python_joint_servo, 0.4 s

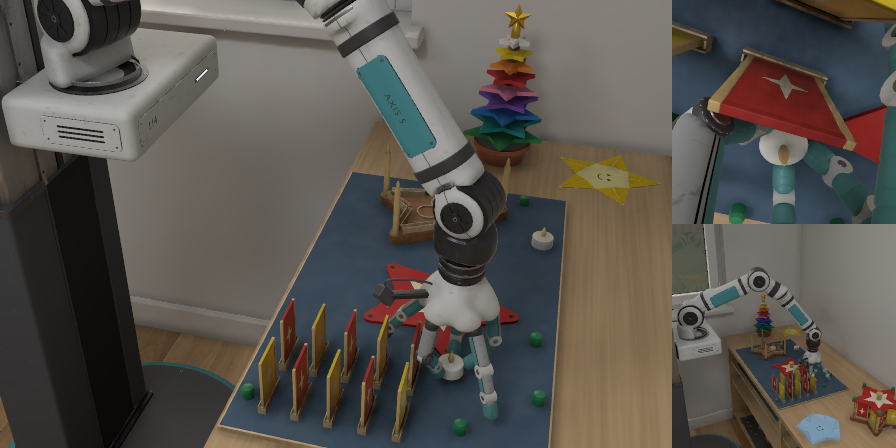R joints 17 58 84 0 39 -71, 637 -172 803, 0 0 -100, 59 81 0, 30, tips 0 -24 146, 98 -32 141, 13 19 147, -13 18 146, -98 -32 141. Torso joints 725. Base. Camera 691 -1012 1561, -21 81 -54, 97 25 0
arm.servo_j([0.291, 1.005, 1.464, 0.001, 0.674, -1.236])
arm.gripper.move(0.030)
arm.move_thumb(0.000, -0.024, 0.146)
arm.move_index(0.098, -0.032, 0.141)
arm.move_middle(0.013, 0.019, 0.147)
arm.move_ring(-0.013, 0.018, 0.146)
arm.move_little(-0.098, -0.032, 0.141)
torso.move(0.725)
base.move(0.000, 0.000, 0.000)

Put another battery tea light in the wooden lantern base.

arm.servo_j([0.254, 0.816, 1.570, -0.001, 0.757, -1.296])
arm.gripper.move(0.016)
arm.move_thumb(0.000, -0.016, 0.143)
arm.move_index(0.091, -0.030, 0.145)
arm.move_middle(0.008, 0.012, 0.143)
arm.move_ring(-0.010, 0.013, 0.143)
arm.move_little(-0.094, -0.030, 0.144)
